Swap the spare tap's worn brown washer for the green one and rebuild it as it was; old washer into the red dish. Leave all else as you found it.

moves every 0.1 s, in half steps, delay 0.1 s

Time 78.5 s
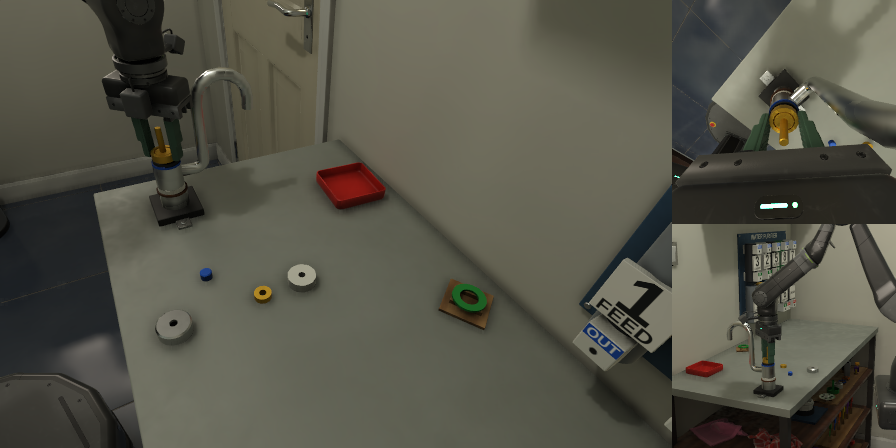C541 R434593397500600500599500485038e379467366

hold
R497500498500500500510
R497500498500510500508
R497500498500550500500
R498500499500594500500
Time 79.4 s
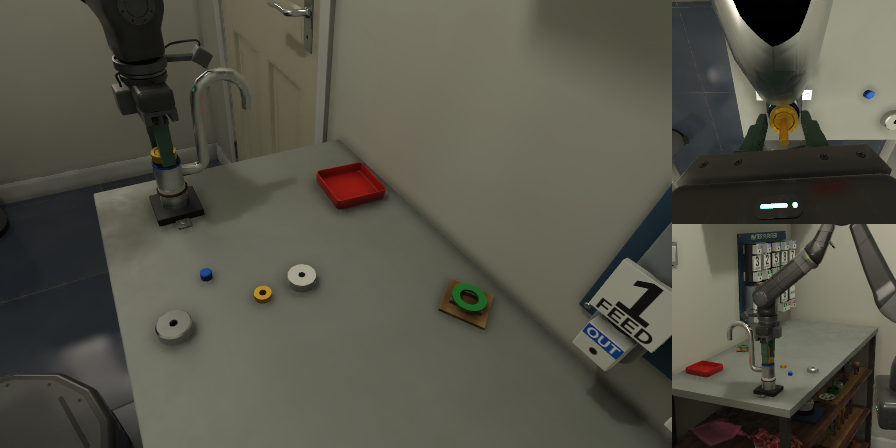C541 R434593396500600500547500412046e379467366

R498498499500618500500
R498498499500610500500
R498498499501568498500
R498500499501524498500
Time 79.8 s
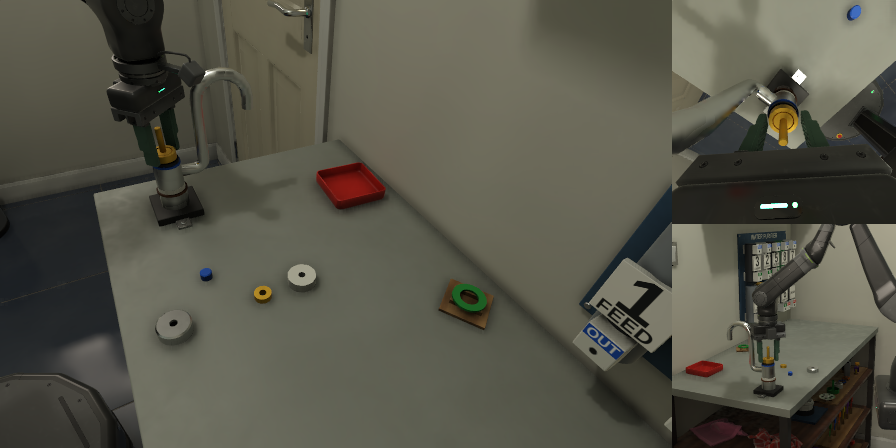C541 R434593396500600500468500405046e379467366

R498500499500504500500
hold
R500498500500500500460
R498498499500498500460
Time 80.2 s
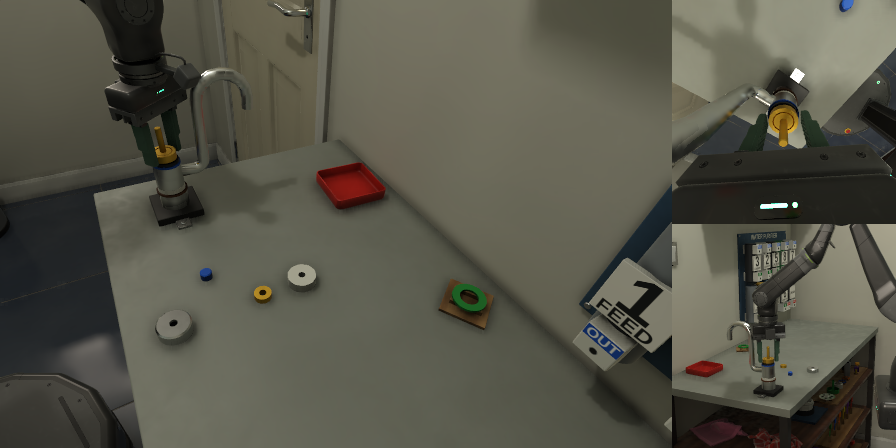C541 R434593397500600500463500407046e379467366

R498498499500490500460
R498498499500450500500
R498498499500406500460
R498498499500386500490
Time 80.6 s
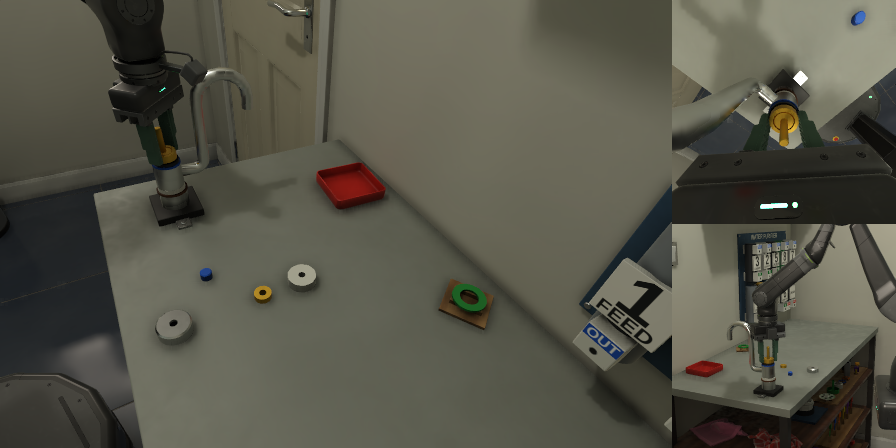C541 R434593397500600500489500401038e379467366

R498498499500382500490
R498498499500382500490
R498498499500382500500
R498498499500382500500
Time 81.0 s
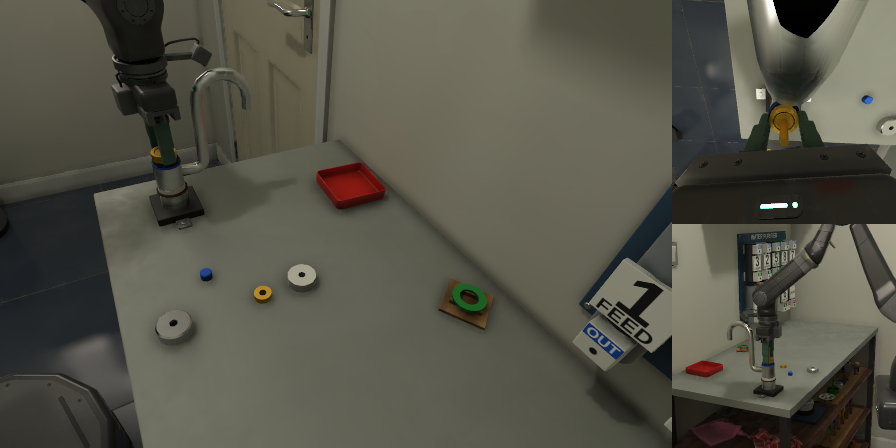C541 R434593397500600500570500429038e379467366

R498498499500390500500
R498498499500432500500
R498498499500476500500
hold
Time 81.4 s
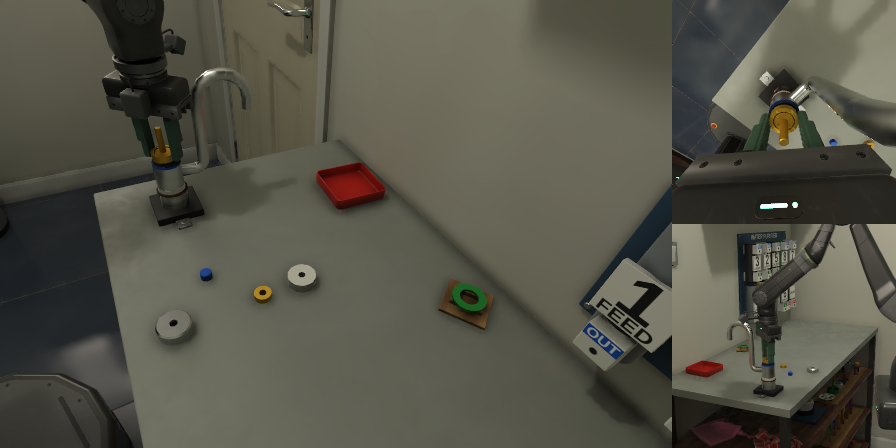C541 R434593397500600500599500484038e379467366

hold
R498498499500500500510
R498498499500508500508
R498498499500550500500
R498498499500594500500
